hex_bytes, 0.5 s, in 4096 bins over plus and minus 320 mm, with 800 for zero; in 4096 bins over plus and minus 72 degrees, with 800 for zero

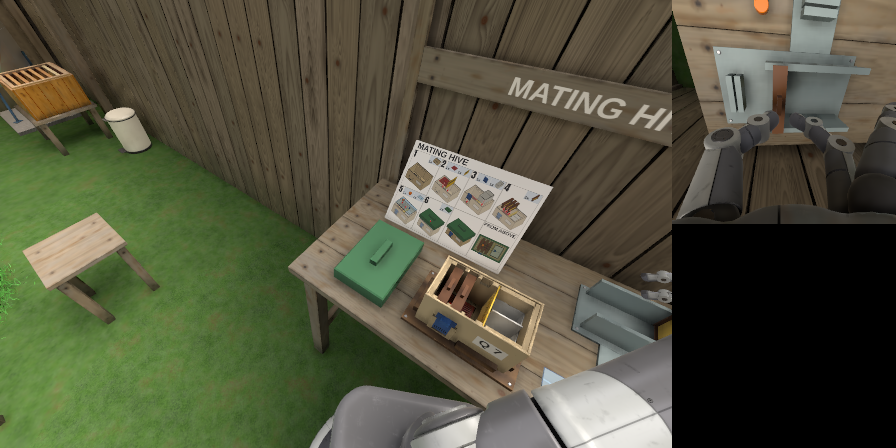R 845 612 273, -8 99 6, -79 -10 61, 13, tips 0 -19 176, 30 124 157, 0 17 179, -30 124 157. Base. Head 9 47. Camera 1566, 0 73 68, 100 0 0

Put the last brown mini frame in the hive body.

7FA7EE8228047FF800E7E8007F7800800800800800800800800800800800800800800800
